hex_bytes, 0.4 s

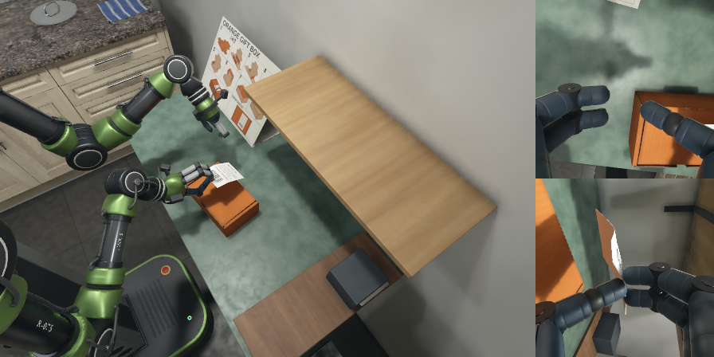R -151 741 469, 86 21 46, 15 -98 15, 0, tips 0 -7 129, 12 6 130, -12 6 130. L -156 764 654, 15 99 6, 67 -6 -74, 26, tips 0 22 130, 12 -21 131, -12 -21 131. Base. Camera 925, 1 85 53, 100 -1 0

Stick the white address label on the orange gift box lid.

74A7898807957C8815FFF800800800800800800800800800709AEC90F854726815CB6800800800800800800800800800800800800
